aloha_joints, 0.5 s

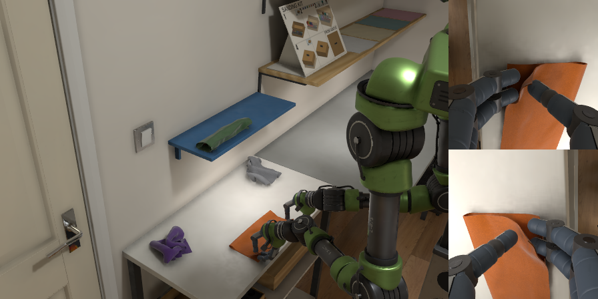R joints -28 -19 101 -56 -33 -116, 460 -109 32, 42 -2 -91, -91 3 -42, 11, tips 0 -15 145, 12 13 146, -12 13 146. L joints -31 -20 101 -59 -38 -110, 447 110 31, 42 4 -91, 90 8 42, 8, tips 0 13 146, 12 -12 147, -12 -12 146. Torso joints 715. Camera -189 1071 1093, 55 -67 -50, -76 -64 1
[-0.537, -0.342, 1.768, -1.037, -0.660, -1.920, 0.07, 0.000, 0.013, 0.146, 0.012, -0.012, 0.147, -0.012, -0.012, 0.146, -0.491, -0.324, 1.754, -0.978, -0.580, -2.017, 0.09, 0.000, -0.015, 0.145, 0.012, 0.013, 0.146, -0.012, 0.013, 0.146, 0.715]

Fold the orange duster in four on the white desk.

[-0.548, -0.356, 1.788, -1.035, -0.671, -1.920, 0.29, 0.000, 0.028, 0.145, 0.012, -0.027, 0.147, -0.012, -0.027, 0.146, -0.501, -0.337, 1.774, -0.978, -0.592, -2.015, 0.29, 0.000, -0.027, 0.145, 0.012, 0.026, 0.146, -0.012, 0.026, 0.146, 0.715]
